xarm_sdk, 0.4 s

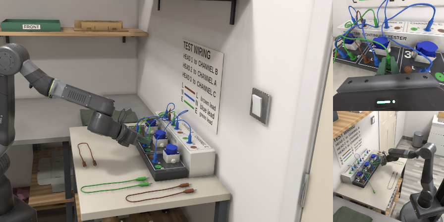R 503 -400 77, 85 -25 -47, -28 -96 1, 12. Base. Camera -481 -1269 636, 75 59 -31, 63 -78 4
arm.set_servo_cartesian([502.8, -399.5, 77.0, 178.9, -61.9, -15.0])
arm.set_gripper_position(89)
base.move(0.0, 0.0, 0.0)

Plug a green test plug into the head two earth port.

arm.set_servo_cartesian([503.1, -399.2, 63.6, 179.0, -61.8, -15.1])
arm.set_gripper_position(0)
base.move(0.0, 0.1, 0.0)
